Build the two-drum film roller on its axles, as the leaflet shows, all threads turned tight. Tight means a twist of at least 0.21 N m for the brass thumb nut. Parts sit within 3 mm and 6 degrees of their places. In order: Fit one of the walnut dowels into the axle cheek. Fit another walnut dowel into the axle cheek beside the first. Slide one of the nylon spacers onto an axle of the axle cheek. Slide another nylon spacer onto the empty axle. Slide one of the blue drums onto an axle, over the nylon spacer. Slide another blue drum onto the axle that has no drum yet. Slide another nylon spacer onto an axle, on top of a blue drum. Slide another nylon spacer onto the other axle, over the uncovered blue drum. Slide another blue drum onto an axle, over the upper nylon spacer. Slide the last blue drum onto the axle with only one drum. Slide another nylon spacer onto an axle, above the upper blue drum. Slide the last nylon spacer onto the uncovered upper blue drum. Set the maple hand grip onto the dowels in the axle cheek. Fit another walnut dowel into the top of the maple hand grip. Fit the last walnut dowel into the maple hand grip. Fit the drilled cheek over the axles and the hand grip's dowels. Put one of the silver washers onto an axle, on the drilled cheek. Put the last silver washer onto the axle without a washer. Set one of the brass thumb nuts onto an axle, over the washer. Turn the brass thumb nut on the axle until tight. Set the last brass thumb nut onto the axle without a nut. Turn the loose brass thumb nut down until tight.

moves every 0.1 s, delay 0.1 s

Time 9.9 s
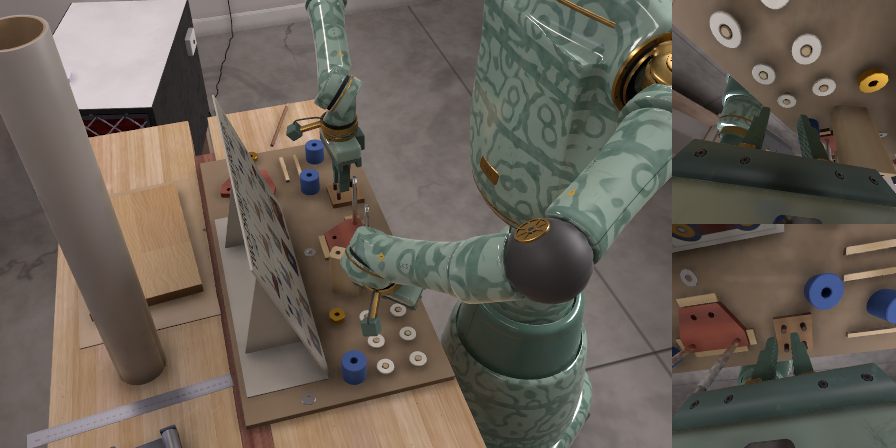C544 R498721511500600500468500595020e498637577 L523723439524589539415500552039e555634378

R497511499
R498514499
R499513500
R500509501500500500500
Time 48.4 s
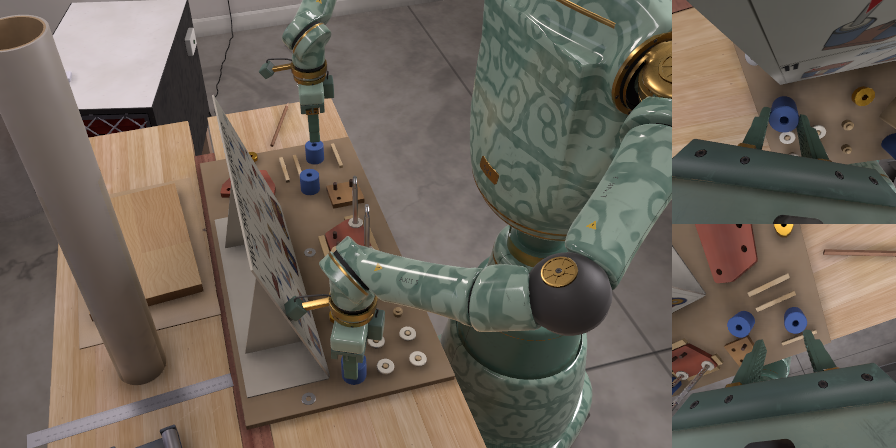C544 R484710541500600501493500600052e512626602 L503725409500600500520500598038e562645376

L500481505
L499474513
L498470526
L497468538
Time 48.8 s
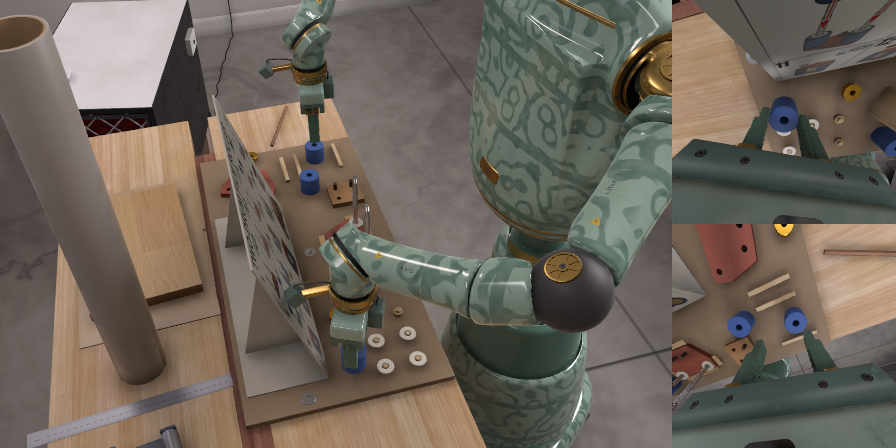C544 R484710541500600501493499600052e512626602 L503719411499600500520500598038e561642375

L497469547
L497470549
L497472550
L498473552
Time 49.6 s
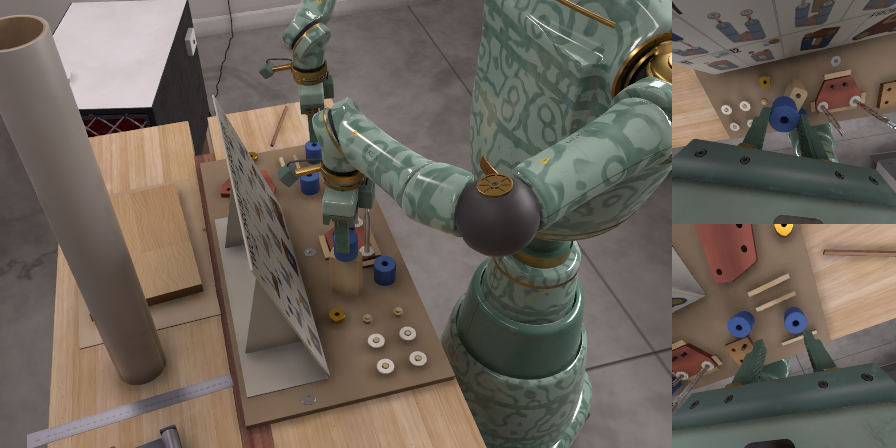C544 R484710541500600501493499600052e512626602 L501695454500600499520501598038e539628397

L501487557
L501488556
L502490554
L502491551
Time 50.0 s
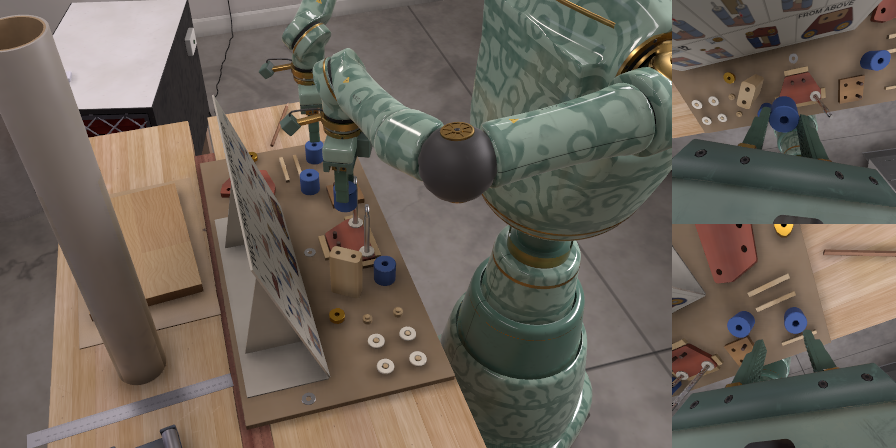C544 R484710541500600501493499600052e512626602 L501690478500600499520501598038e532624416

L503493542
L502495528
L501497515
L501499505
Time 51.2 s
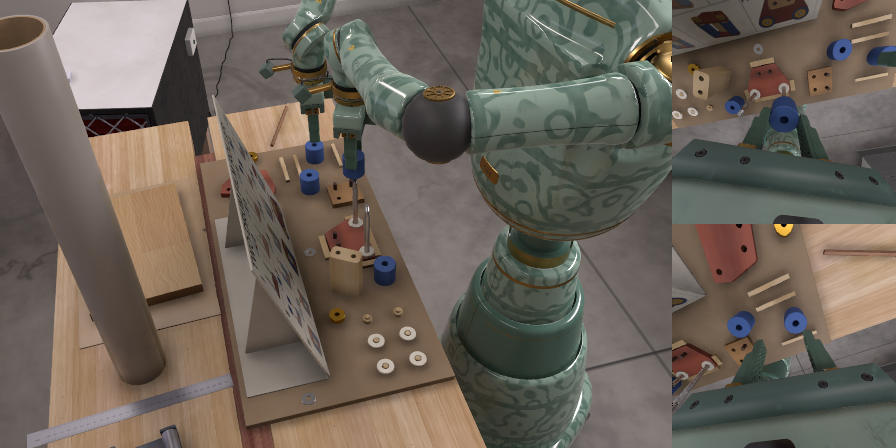C544 R484710541500600501493500600052e512626602 L505691493500600500520500598038e530624426

L500507500
L500509500
L500512500
L501516500
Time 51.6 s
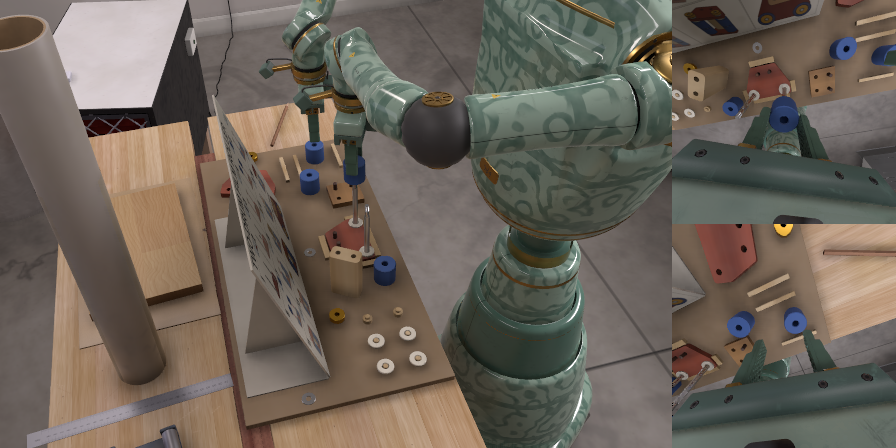C544 R484710541500600500493500600052e512626602 L505694493501600500520500598038e530626426

L501521500
L500526500
L500528500
L501529500
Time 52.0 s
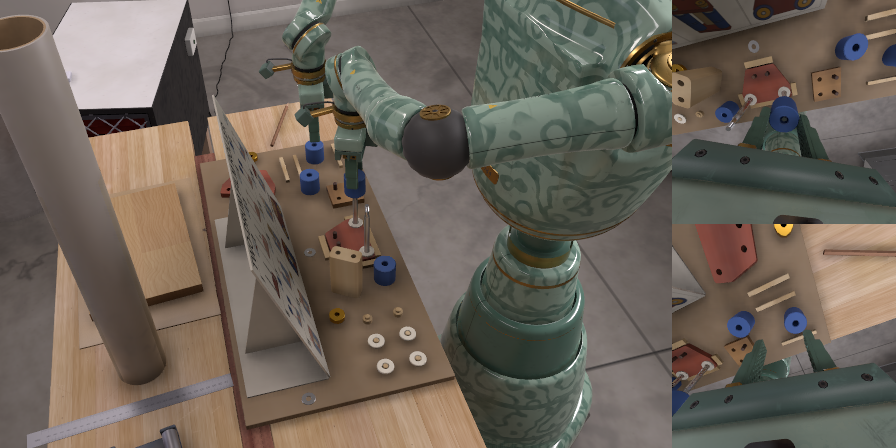C544 R484710541500600500493500600052e512626602 L505703493501600500520500598038e531632427

L501529500
L501526500
L501523499
L500517499
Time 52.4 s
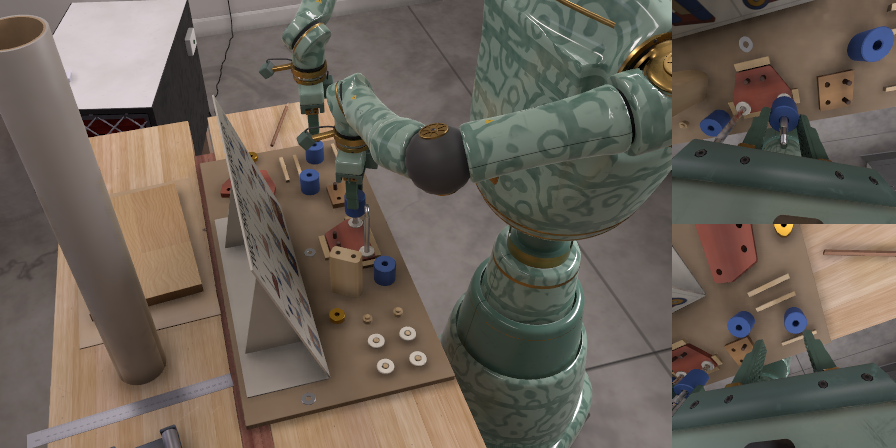C544 R484710541500600500493500600052e512626602 L506717493501600500520500598038e533642429

L500511500
L501505500
hold
hold
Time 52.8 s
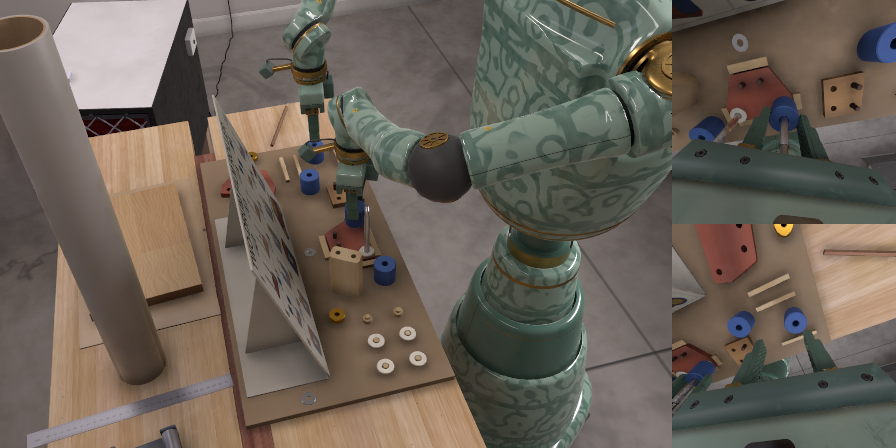C544 R484710541500600500493500600052e512626602 L506721493501600500520500598038e533644430

hold
hold
L500500500500500500510
L500500500500500500509
hold
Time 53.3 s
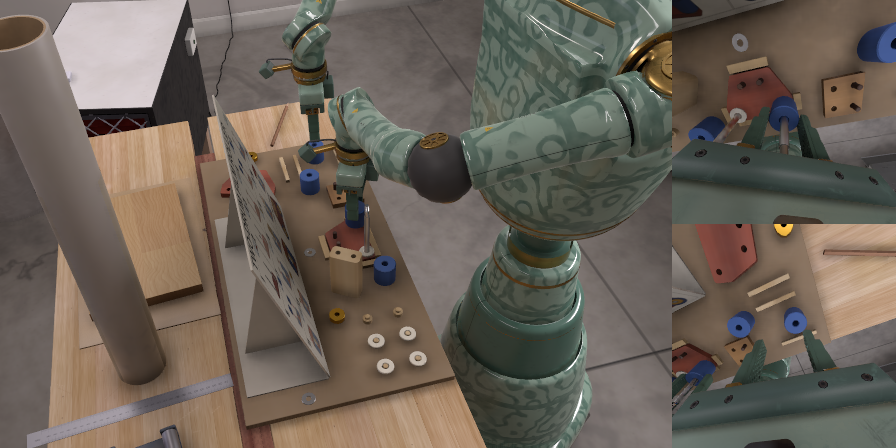C544 R484710541500600500493500600052e512626602 L505721493501600500520500598047e533644430

hold
L500498500
L500494500
L502490500
L507488498500499500500
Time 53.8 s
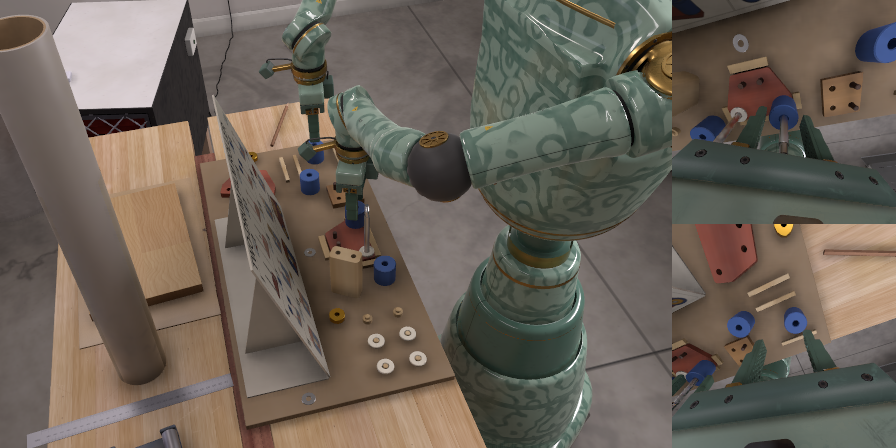C544 R484710541500600500493500600052e512626602 L505719493501600500520500598047e533643430

L514488496500498500505
L524492491500497501500
L531496485500496501500
L528500475500497500500
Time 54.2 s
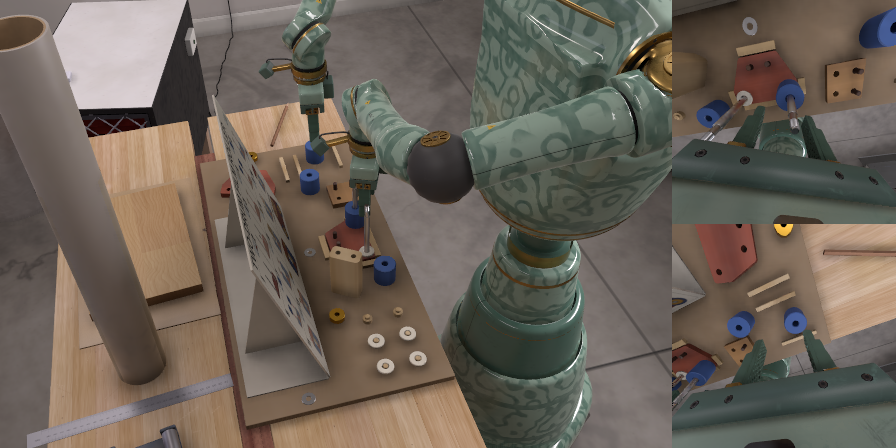C544 R484710541501600500493500600052e512626602 L513716490499600500517500599052e533640425

L520502465
L510504457500501499500
L502504452500502499500
L497504456499503499500
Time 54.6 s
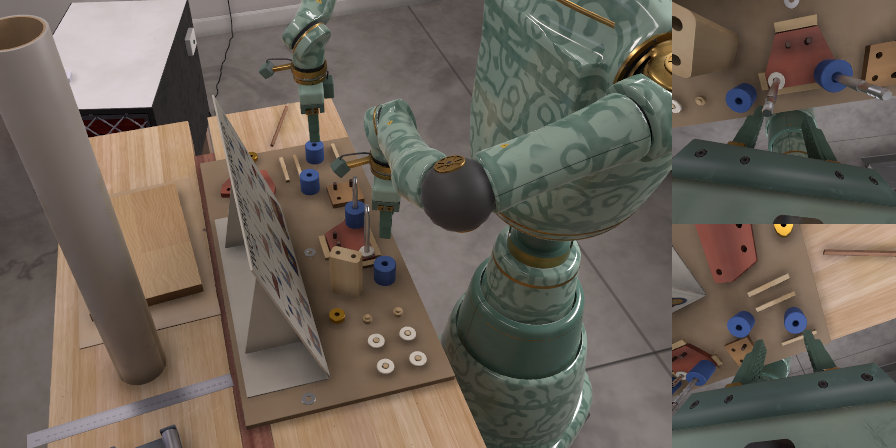C544 R484710541501600500493500600052e512626602 L520716475499600501516499599052e536638410

L496503462499503500500
L497502473
L498501483500502500500
L499501492
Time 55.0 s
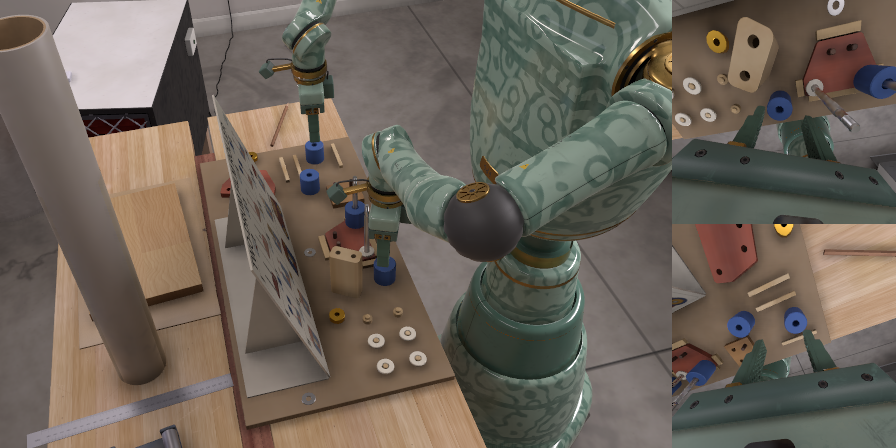C544 R484710541500600500493500600052e512626602 L518718461499600500519500598052e541638397

hold
hold
hold
hold
L501503501
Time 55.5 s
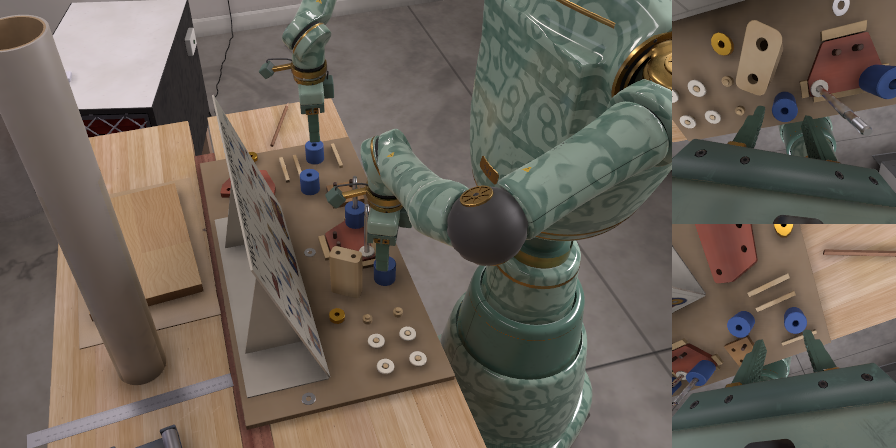C544 R484710541500600500493500600052e512626602 L518718459500600500520500598052e542638396

L501508501
L502512501
L501515500e502513503
L501513500e502512502
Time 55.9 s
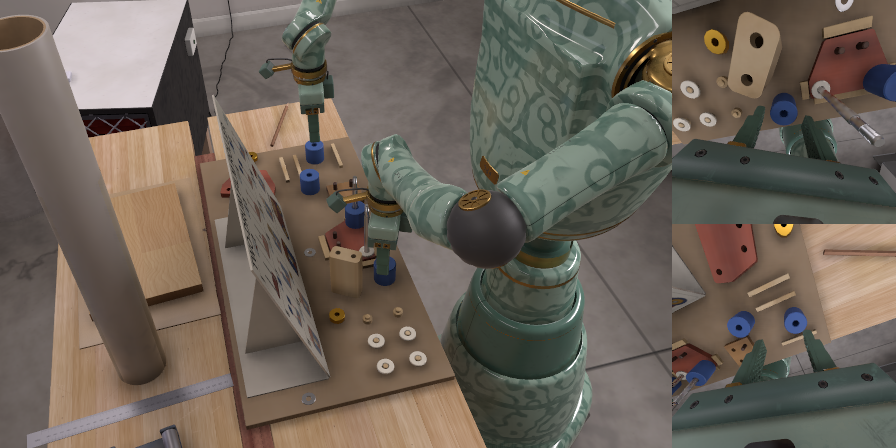C544 R484710541500600500493500600052e512626602 L518723460500600500520500598052e542641397

L501509500e502509502
L500504500
L500501500
R501500500
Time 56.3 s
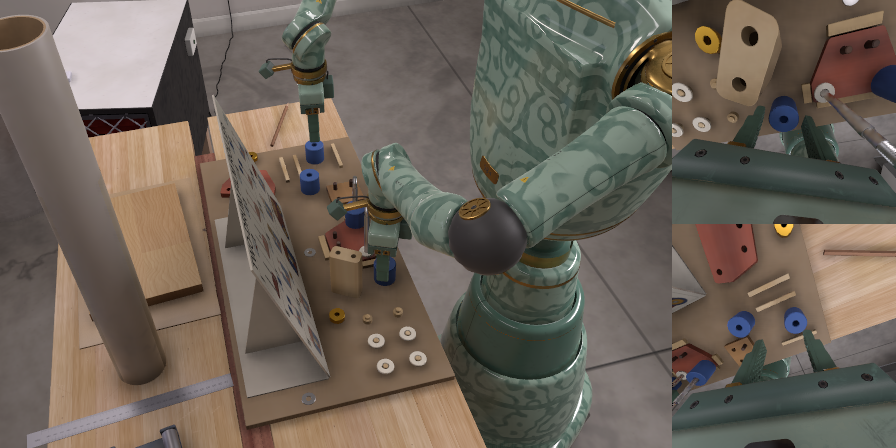C544 R484710541500600500493500600052e512626602 L518725460500600500520500598052e543644397

L501500500499500500460
L500500500499500500460
L500499500500500500460
hold
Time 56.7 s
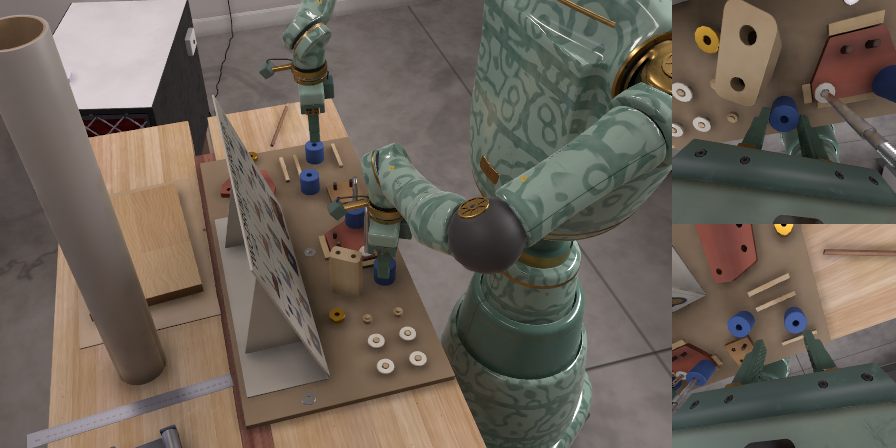C544 R484710541500600500493500600052e512626602 L518725460500600500520500598039e543644397

hold
hold
hold
L501495500
L501487500
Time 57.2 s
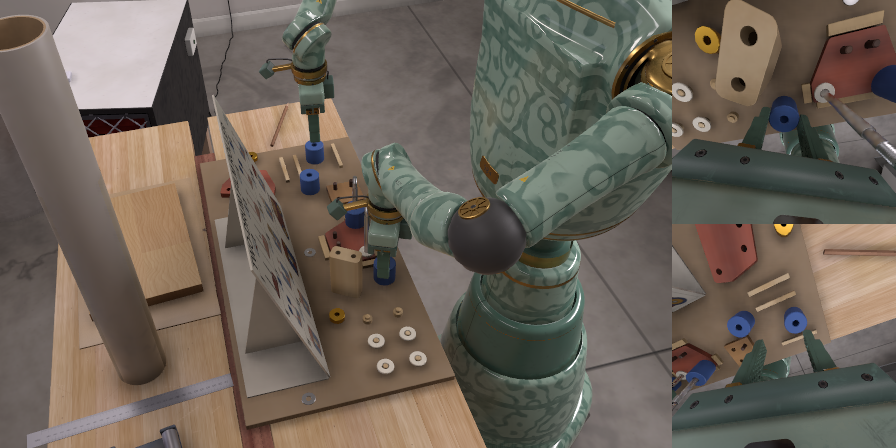C544 R484710541500600500493500600052e512626602 L518725460500600500520500598039e543644397

L500475500
L498465501
L496456502
L494451503
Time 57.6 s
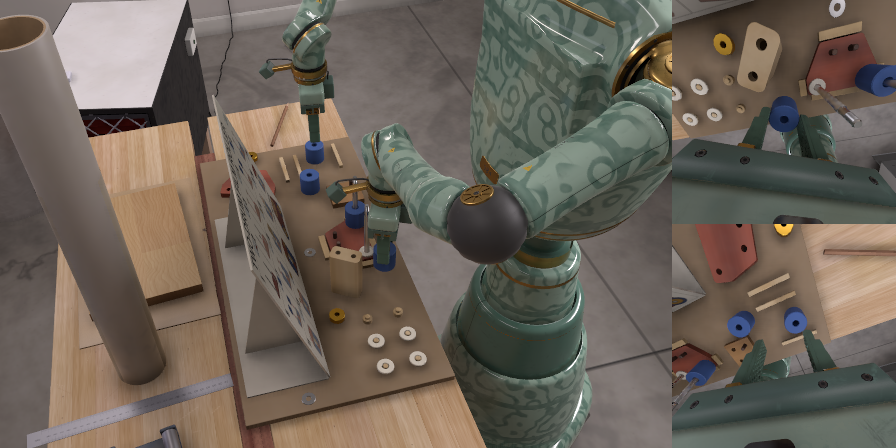C544 R484710541500600501493500600052e512626602 L517711460499600500520500598039e541634395

L492450504
L490451507
L488459513
L487469518
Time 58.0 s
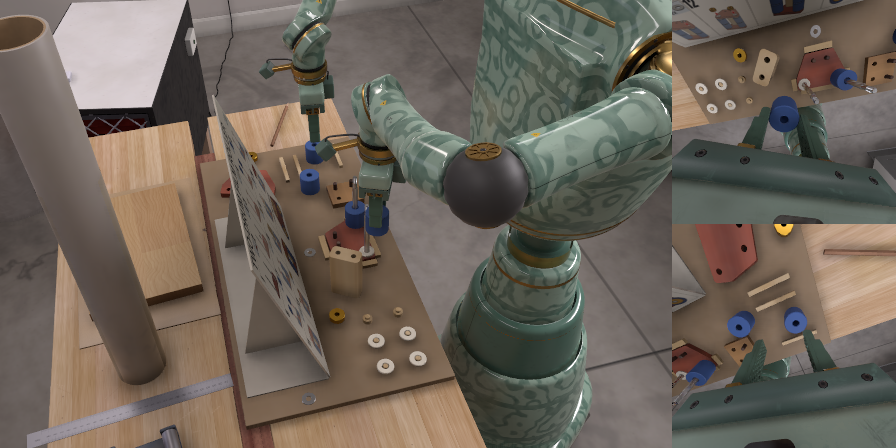C544 R484710541500600501493499600052e512626602 L514693462499600500520500598039e540623396

L486481523
L487492525
L490499522
L493502515
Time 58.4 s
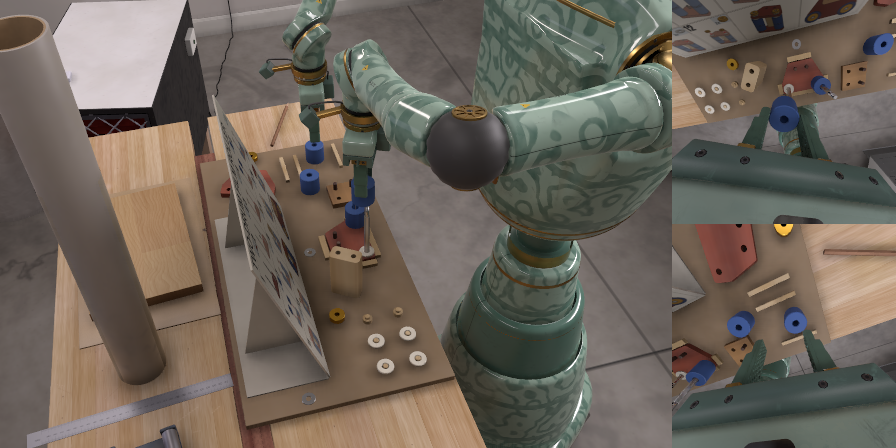C544 R484710541500600501493499600052e512626602 L508687472500600499520501598039e535617405

L497501507
hold
hold
hold
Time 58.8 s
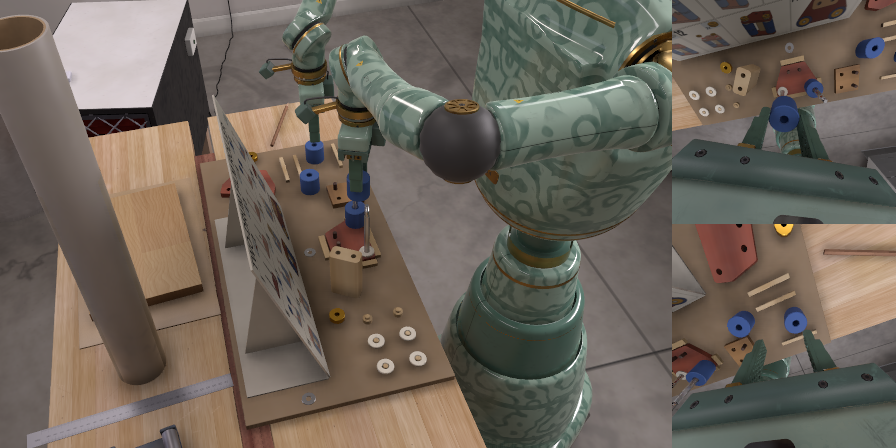C544 R484710541500600501493500600052e512626602 L507687474500600500520500598039e534617409

L507506498
L513511496500500499500
L511511496
L505508498
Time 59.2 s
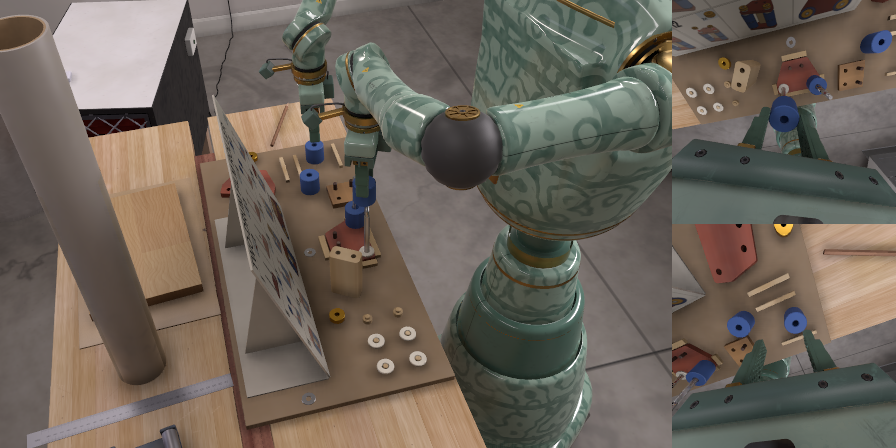C544 R484710541500600500493500600052e512626602 L510690473500600500520500598039e534618408

L501507500
L500507501
L500509500
L500511500e500512500
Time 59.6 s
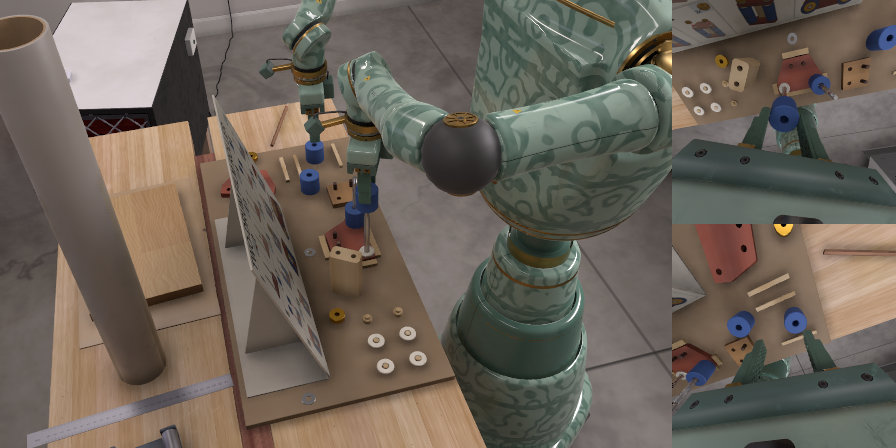C544 R484710541500600500493500600052e512626602 L510694473501600500520500598039e534621408

L501516500
L501522500
L501526500
L500529500
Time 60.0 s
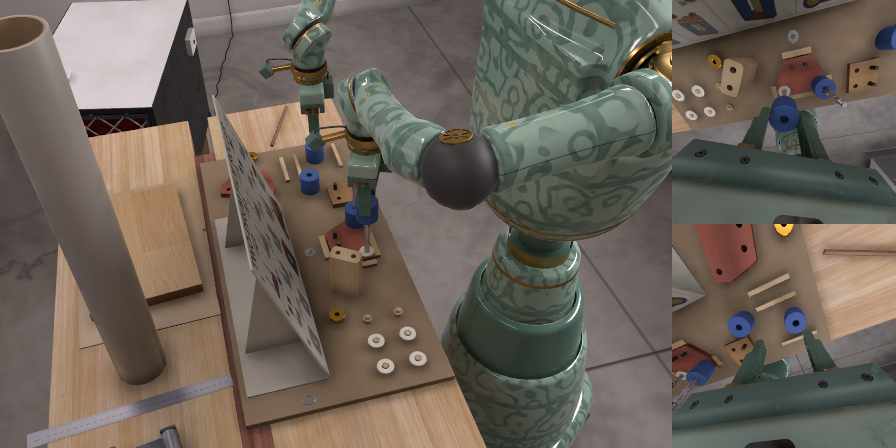C544 R484710541500600500493500600052e512626602 L511703473501600500520500598039e535629408

L500529500
L501529500
L501527499
L501523500
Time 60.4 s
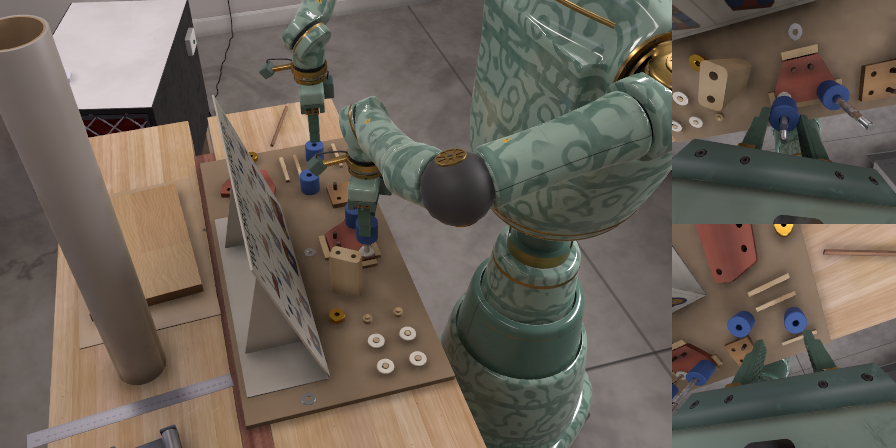C544 R484710541500600500493500600052e512626602 L511716473501600500520500598039e535637410

L501517500
L500511500
L500505499
L501501500
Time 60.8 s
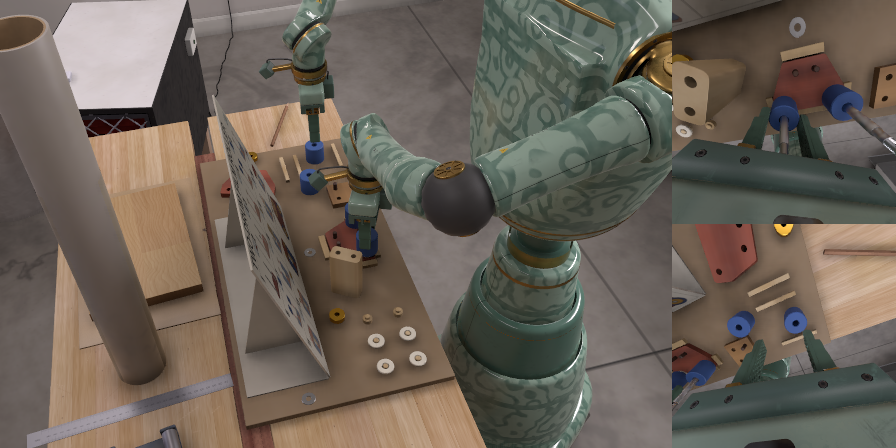C544 R484710541500600500493500600052e512626602 L511721473501600500520500598039e536641411

hold
hold
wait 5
L501499500500500500510
L501499500500500500508
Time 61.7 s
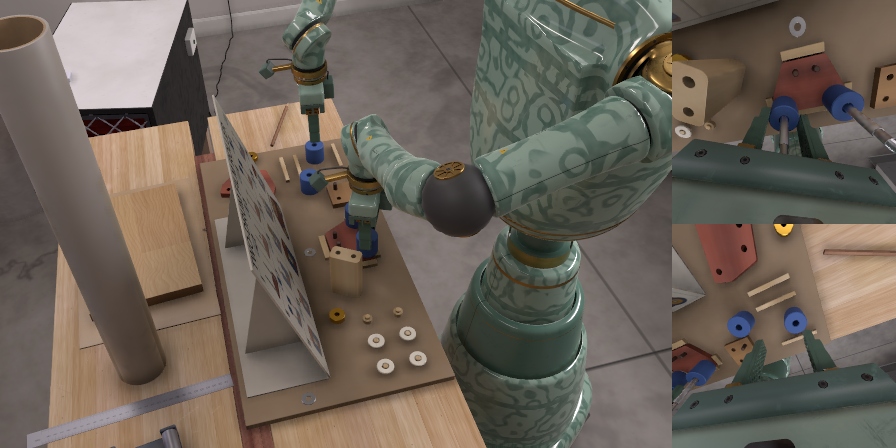C544 R484710541500600500493500600052e512626602 L511721473501600500520500598040e536641411

hold
hold
L500496500
L500491500
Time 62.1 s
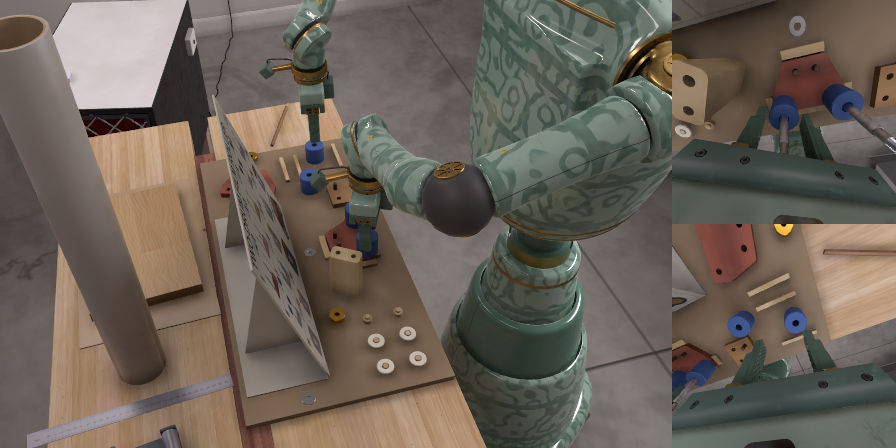C544 R484710541500600500493500600052e512626602 L511721473501600500520500598047e536640410

L504488499
L511487497
L518489492500501500492
L523493485500503500500
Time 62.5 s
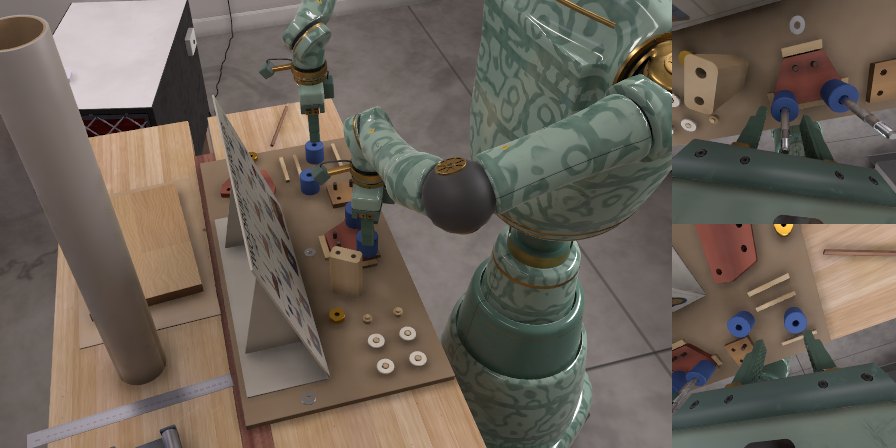C544 R484710541501600500493500600052e512626602 L513717473500600500520500598047e536638409

L522499474500504500500
L517504463500504500500
L512508455500504500500
L509510452500505499500
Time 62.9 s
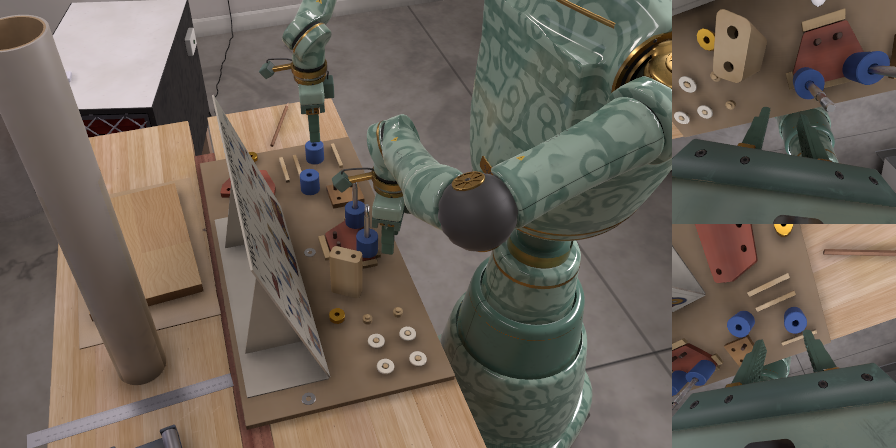C544 R484710541501600500493500600052e512626602 L521715462500600500525500597039e541636397

L508511451500505499500
L507512450499505500500
L507511452499504500500
L506510457499504500500
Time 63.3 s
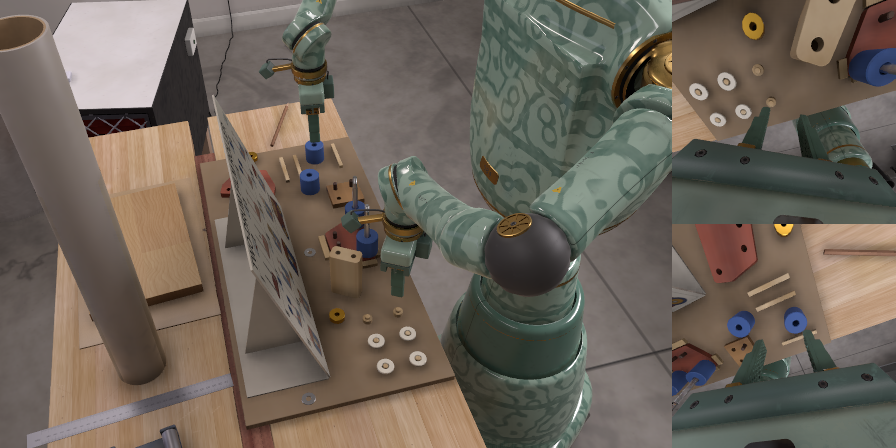C544 R484710541500600500493500600052e512626602 L525721439500600500533500594039e556637378

L504508466500503500500
L503505478500502500500
L502502488
L501501495
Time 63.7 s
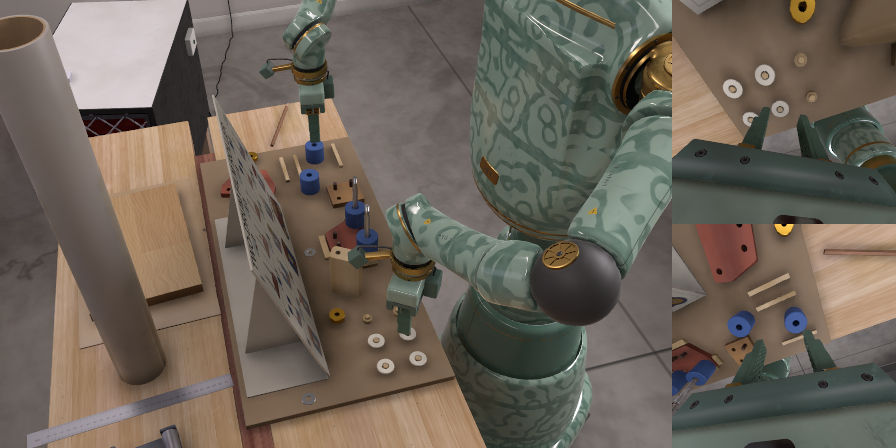C544 R484710541500600500493500600052e512626602 L526724427500600500537500593039e563638372

L500500499
hold
hold
hold
L500503501
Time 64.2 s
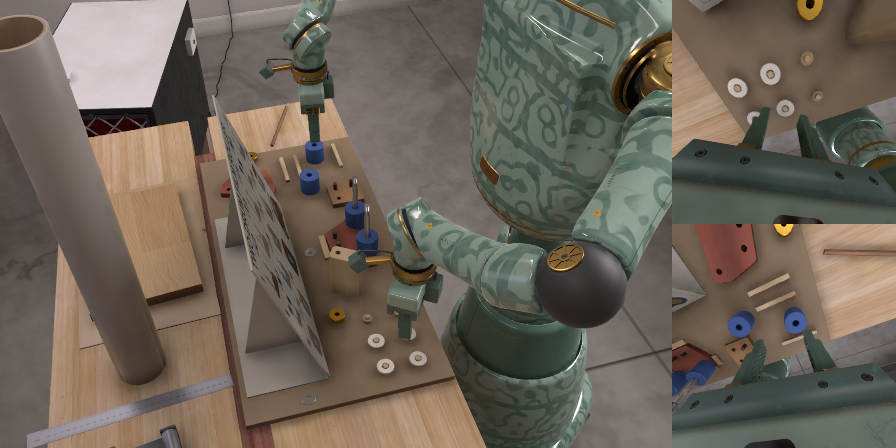C544 R484710541500600501493500600052e512626602 L526724426500600500537500593039e563638372

L500508501
L500512501
L500514501
L501513501
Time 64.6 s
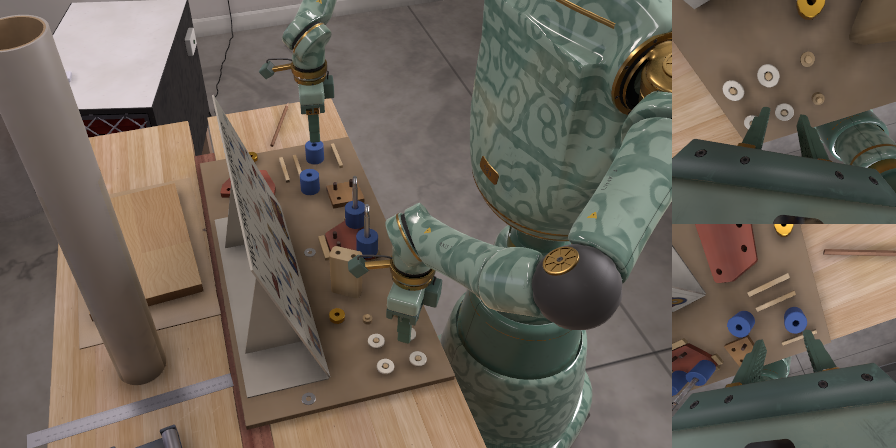C544 R484710541500600501493500600052e512626602 L526728426500600500537500593039e563640373

L501509501
L500504500
hold
L500500500
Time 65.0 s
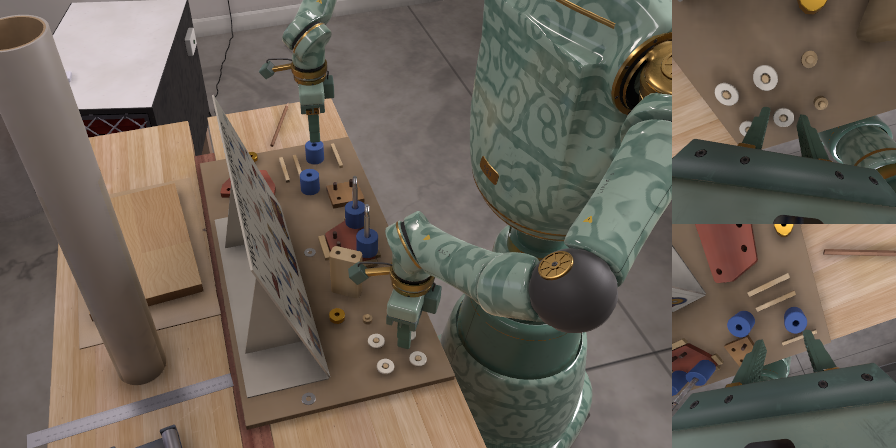C544 R484710541500600501493500600052e512626602 L526731427500600500537500593039e562642374

L501500500500500500461
hold
hold
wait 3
L500498500
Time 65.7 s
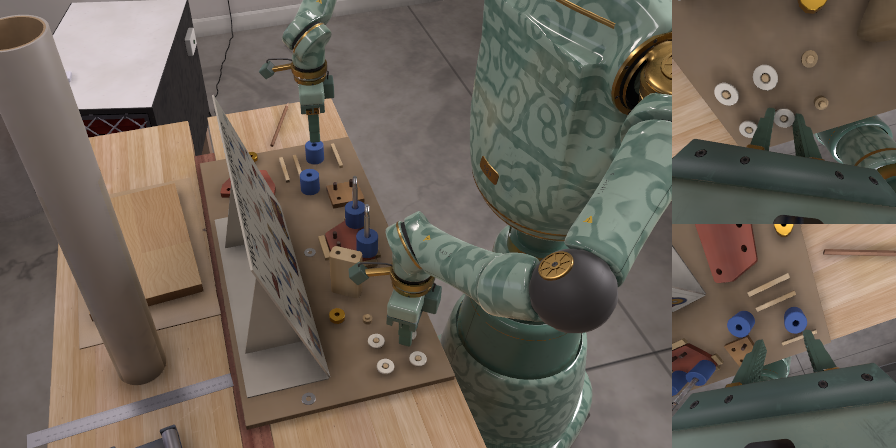C544 R484710541500600501493500600052e512626602 L526731427500600500537500593027e562642374

L500493500
L500486501
L498477508
L496471518
